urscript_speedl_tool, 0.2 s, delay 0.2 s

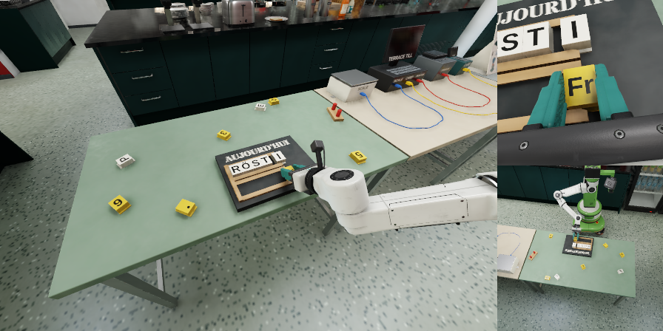R 135 450 395, -31 59 75, 92 0 38, 35. Base. Head -29 47. Camera 495, 0 73 68, 100 0 0

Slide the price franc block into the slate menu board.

speedl(in_tool([-0.001, -0.010, -0.001, 0.00, 0.00, 0.00]), a=5)
rq_move(120)
set_base([0.000, 0.000, 0.00])
set_head([0.00, 0.00])
